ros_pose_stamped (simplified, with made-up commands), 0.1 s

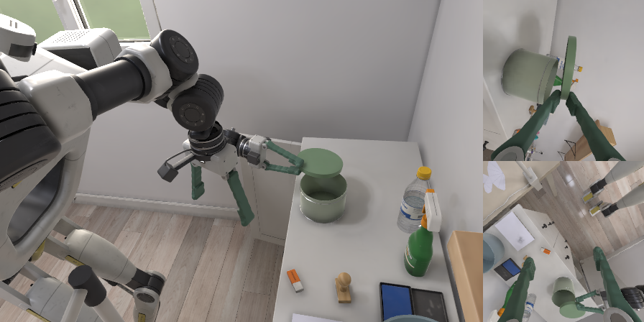R 512 9 1105, 0 0 -100, -91 42 0, 124. L 637 329 943, 94 -32 -7, 10 8 99, 13. Camera 729 -461 1644, -24 73 -64, 97 23 -11
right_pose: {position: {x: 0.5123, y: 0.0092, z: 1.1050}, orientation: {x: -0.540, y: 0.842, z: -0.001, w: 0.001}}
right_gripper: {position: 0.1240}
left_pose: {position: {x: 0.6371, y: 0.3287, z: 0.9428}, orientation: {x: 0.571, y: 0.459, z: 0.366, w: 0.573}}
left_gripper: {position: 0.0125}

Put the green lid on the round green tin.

right_pose: {position: {x: 0.5123, y: 0.0089, z: 1.1050}, orientation: {x: -0.540, y: 0.842, z: -0.001, w: 0.001}}
left_pose: {position: {x: 0.6550, y: 0.2928, z: 0.9464}, orientation: {x: 0.573, y: 0.469, z: 0.350, w: 0.574}}
left_gripper: {position: 0.0000}
